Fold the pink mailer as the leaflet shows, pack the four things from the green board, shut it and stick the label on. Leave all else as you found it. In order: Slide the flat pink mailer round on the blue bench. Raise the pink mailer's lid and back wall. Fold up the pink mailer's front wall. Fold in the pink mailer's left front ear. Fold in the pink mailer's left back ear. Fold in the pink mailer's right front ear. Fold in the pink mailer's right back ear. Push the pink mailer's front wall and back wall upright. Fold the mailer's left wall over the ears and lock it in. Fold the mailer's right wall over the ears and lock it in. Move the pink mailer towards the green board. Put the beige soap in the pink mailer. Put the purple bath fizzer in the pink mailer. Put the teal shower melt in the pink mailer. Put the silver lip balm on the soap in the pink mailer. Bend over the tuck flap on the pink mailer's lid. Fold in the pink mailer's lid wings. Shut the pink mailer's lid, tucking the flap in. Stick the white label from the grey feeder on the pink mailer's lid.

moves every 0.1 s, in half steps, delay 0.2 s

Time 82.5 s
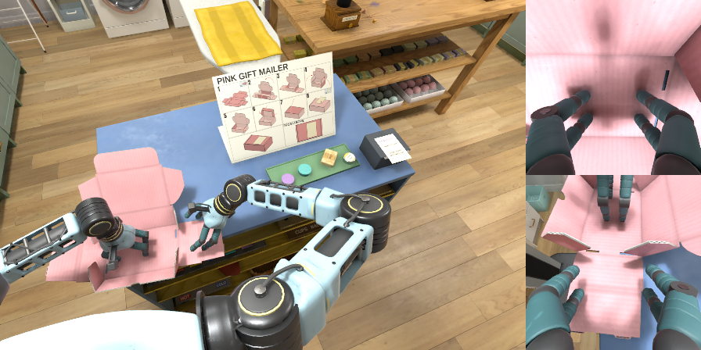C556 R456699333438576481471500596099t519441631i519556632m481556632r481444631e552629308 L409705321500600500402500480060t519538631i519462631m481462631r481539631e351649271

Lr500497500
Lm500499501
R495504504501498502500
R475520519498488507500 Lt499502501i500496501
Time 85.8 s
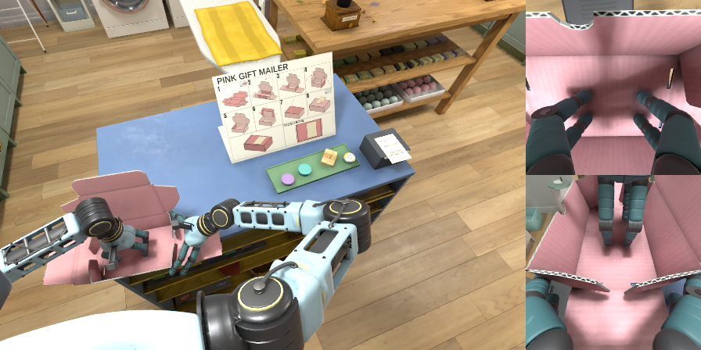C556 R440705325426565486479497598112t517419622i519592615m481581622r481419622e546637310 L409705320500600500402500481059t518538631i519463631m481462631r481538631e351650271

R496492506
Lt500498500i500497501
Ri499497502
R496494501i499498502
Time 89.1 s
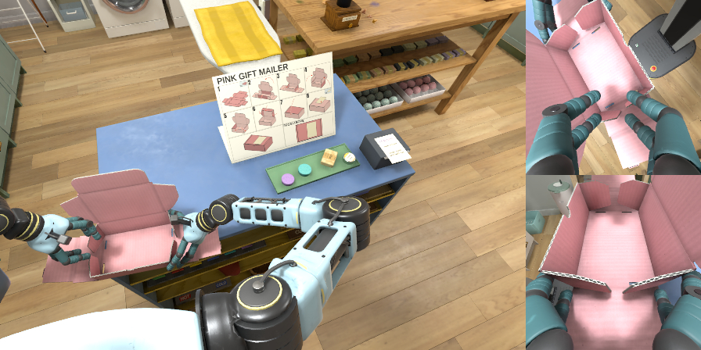C556 R439703326426566485480500598112t518420622i519590617m481567629r481432629e546636311 L389679315536593511471522407034t519525631i519475631m481475631r481525631e331642247

L363508461558532466500
L357508463563536467500
L355512470565534468500
L368528476565528472500
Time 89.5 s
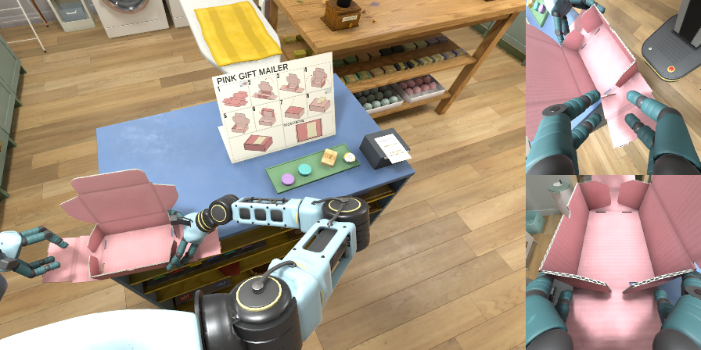C556 R439703326426566485480500598112t518420622i519590617m481567629r481433629e546636311 L369680308558576528468553421034t519525631i519475631m481475631r481525631e323619220

L391552481562522478500
L422580488556516484500
L449606492549510490500
L467622494544508494500
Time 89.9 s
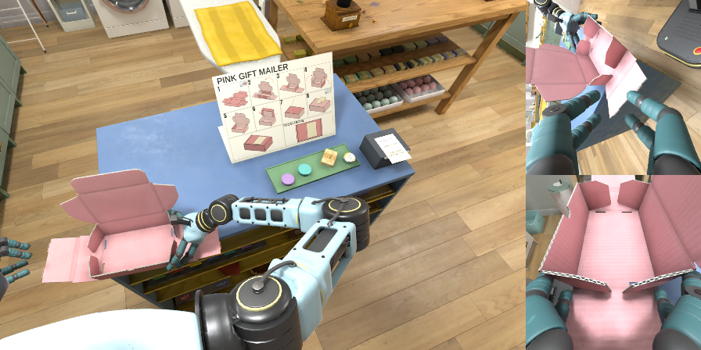C556 R439703326426566485480500598112t518420622i519590617m481567629r481433629e546636311 L352684306571558539468576444034t519525631i519475631m481475631r481525631e323613218

L474632498543506496500
L479634499541506497500e561658531
L487630500539504496500
L521596506528504497500
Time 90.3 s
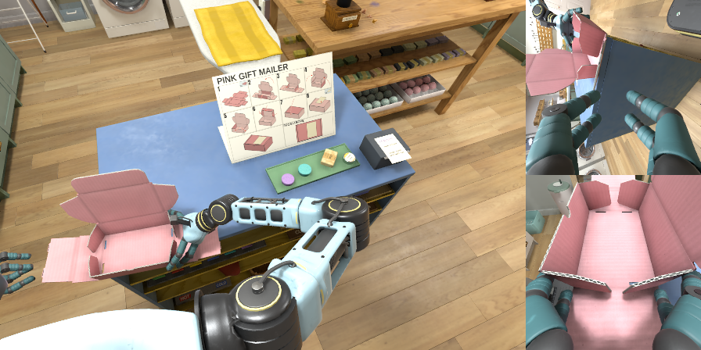C556 R439703326426566485480500598112t518420622i519590617m481567629r481433629e546636311 L343705305576543549469590468034t519525631i519475631m481475631r481525631e328638220

L556554515
L579516523
L581490524501500502500
L563460519497504505500
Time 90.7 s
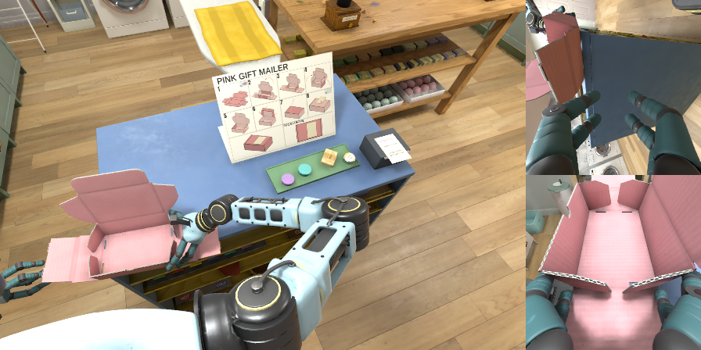C556 R439703326426566485480500598112t518420622i519590617m481567629r481433629e546636311 L346716306577536553470593480034t519525631i519475631m481475631r481525631e335650224

L544434513496508506500
L535414510494516508500
L537410511493522511500e463440502
L547412514494528513500e467446515
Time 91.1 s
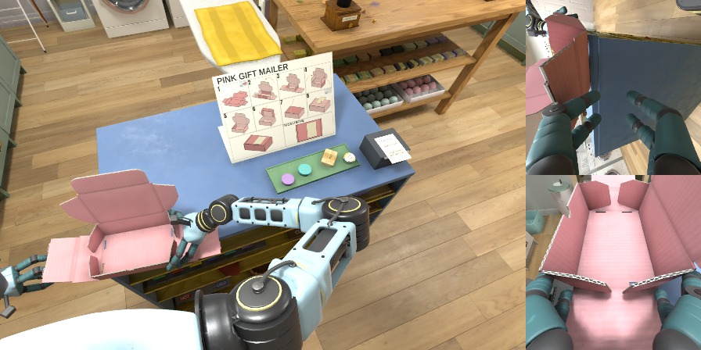C556 R439703326426566485480499598112t518420622i519590617m481567629r481433629e546636311 L356711309577538551468592479034t519525631i519475631m481475631r481525631e334648221

L558418517494532515500
L569428519494534515500
L579438523493536517500
L586450524493534517500
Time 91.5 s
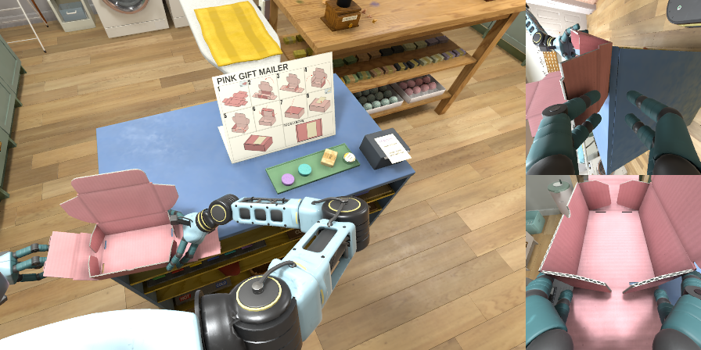C556 R439703326426566485480500598112t518420622i519590617m481567629r481433629e546636311 L363698312581545538459589481034t519525631i519475631m481475631r481525631e329640222

L588460526494532521500
L585470523492522526500
L575478517492514534500
L565486512490506541500i500498501
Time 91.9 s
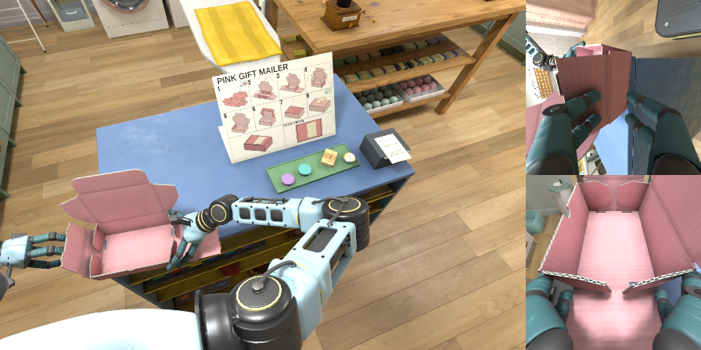C556 R439703326426566485480500598112t518420622i519590617m481567629r481433629e546636311 L377690316581556520446583487033t519525631i519476631m481475631r481525631e328640230

L554492510490502547500
L547500508489500550500
L539506508490498552500
L533514506492498551500i500496501m500498501
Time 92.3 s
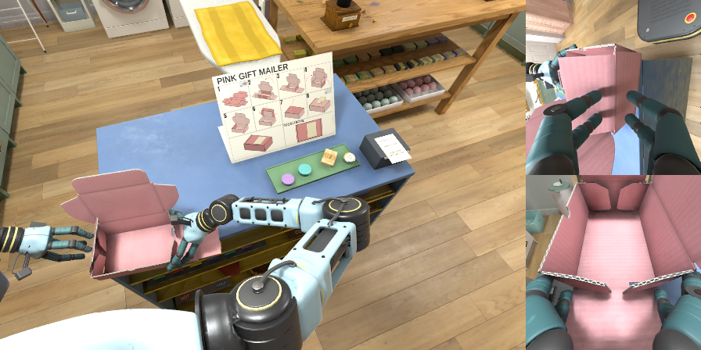C556 R439703326426566485480499598112t518419622i519590617m481567629r481433629e546636311 L385689317568571515430570485032t519525631i519477631m481476630r481525631e328640235

L527518504494498552500i500495501m500498501
L520522502500498552500m500499500
L513522500506498551500i500495501
L506520498514496548500i500496501
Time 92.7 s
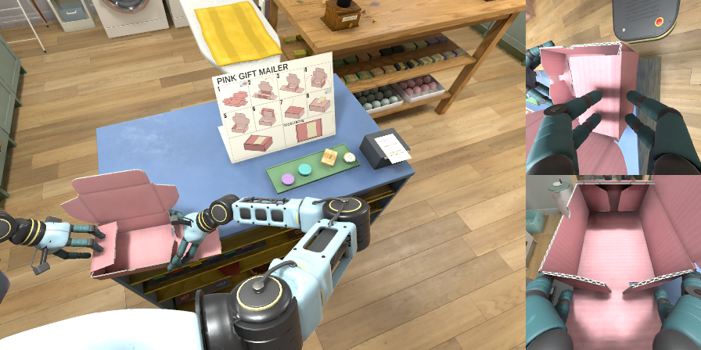C556 R439703326426566485480499598112t518419622i519590617m481567629r481433629e546636311 L390691318543589511413545482033t519525631i519476631m481475631r481525631e330641244

L504518494515496546500
R497500497500500494500 L508512491504496543500i500497501
R495500497502500487500 L511508488486496540500
R495500497502500487500 L515504487472496537500e534506577
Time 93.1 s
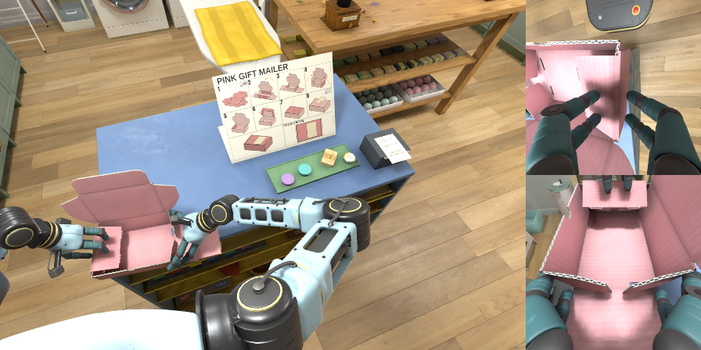C556 R439703326426566485480499598112t518420622i519590617m481567629r481433630e546636311 L390693318523596518405526482035t519525631i519474631m481475631r481525631e331642247

L516506484469498533500e539502580
Rm500493502 L513512487474498523500
L507522489482500516500
L503530491i500498501
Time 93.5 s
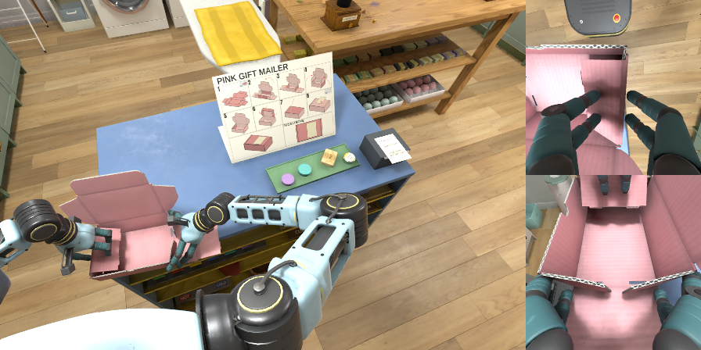C556 R439704326430570486480499598112t518419622i519590616m481566630r481433630e545635312 L392694317505600506402506479035t519525631i519474631m481475631r481525631e336643257

L501540491
L500542494
L501544496
L501534496
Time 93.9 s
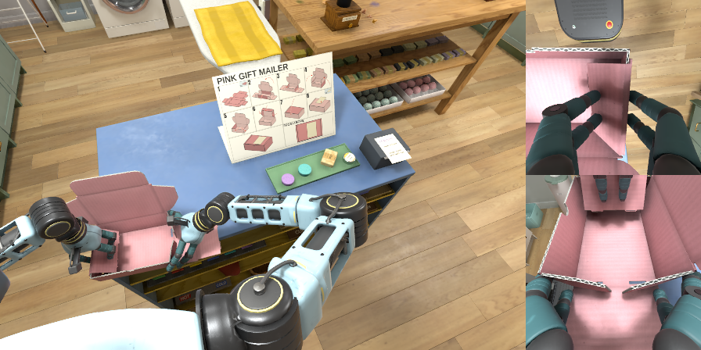C556 R439703326430570486479499598112t518419622i519590616m481566630r481433630e544635312 L392697316499600501402500478034t518525631i519475631m481476630r481525631e339644261

L501524496m500496502
Li500501500m500494503
Lm500492504r500499500
Li500502499m500490504
